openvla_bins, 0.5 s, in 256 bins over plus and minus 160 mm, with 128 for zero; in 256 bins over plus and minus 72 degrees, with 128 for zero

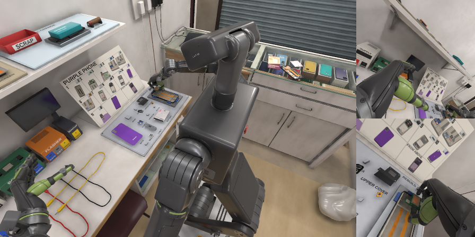R -137 -184 1154, 0 65 76, -88 -35 30, 22, tips 17 21 107, 17 72 108, 6 44 66, -10 42 59, -22 40 54. L -365 128 513, 19 -61 77, 97 22 -7, 96, tips 15 12 123, 21 -106 124, 4 -106 125, -13 -107 122, -28 -104 102. Base. Camera 773, -1 -66 -75

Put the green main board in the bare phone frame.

128 134 130 125 127 127 19 128 128 128 128 128 128 128 128 128 128 128 128 128 128 128 128 128 128 128 128 128 255 128 128 128 128 128 128 128 128 128 128 128 128 128 128 128 128 128 128
